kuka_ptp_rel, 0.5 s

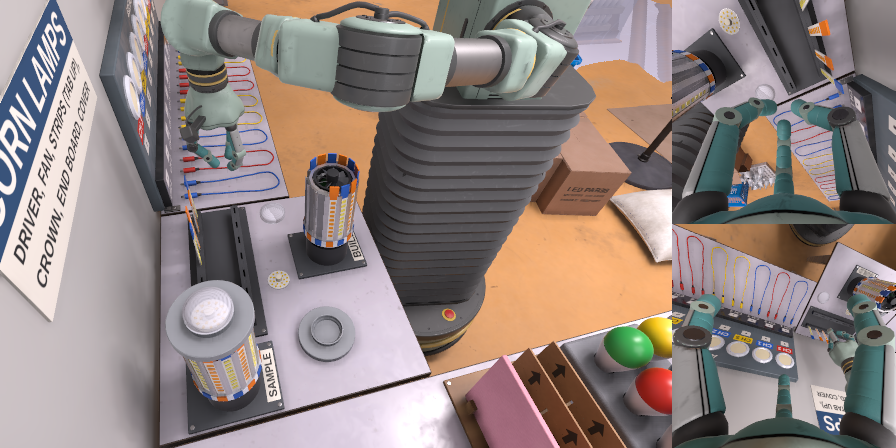R joints 128 4 -102 55 -103 133 92, 522 -22 1239, 0 0 -100, 0 100 0, 142, tips 0 -82 147, 71 41 147, -71 41 147. L joints 106 34 -110 80 -106 100 26, 571 236 969, -2 1 -100, 97 24 -2, 20, tips 0 18 147, 15 -9 146, -15 -9 146. Torso joints 342. Base. Camera 450 822 1449, -11 -66 -75, -99 9 7

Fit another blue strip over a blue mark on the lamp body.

R: PTP_REL {A1 0.07, A2 0.01, A3 0.09, A4 0.19, A5 0.01, A6 -0.01, A7 0.20}
L: PTP_REL {A1 -7.36, A2 -10.44, A3 -0.05, A4 -23.83, A5 2.60, A6 -1.90, A7 -13.85}
